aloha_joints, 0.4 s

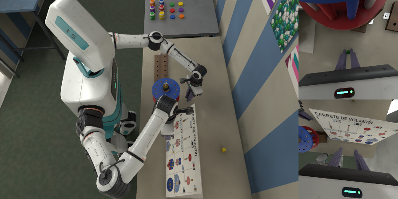R joints 134 55 -112 114 -62 94 60, 379 -249 315, 0 0 -100, -8 -100 0, 48. L joints 80 10 -97 53 96 -82 -122, 535 73 36, -16 -5 -99, -27 96 0, 16. Torso joints 370. Base. Camera 358 -588 1226, -5 49 -87, 100 -4 -8
[1.398, 0.171, -1.699, 0.926, 1.678, -1.431, -2.123, 0.12, 2.332, 0.961, -1.950, 1.994, -1.088, 1.644, 1.047, 0.38, 0.370, 0.000, 0.000, 0.000]

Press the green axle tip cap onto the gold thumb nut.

[1.560, 0.247, -1.674, 1.093, 1.766, -1.523, -1.864, 0.05, 2.334, 0.960, -1.949, 1.991, -1.086, 1.647, 1.046, 0.38, 0.369, 0.000, 0.000, 0.000]
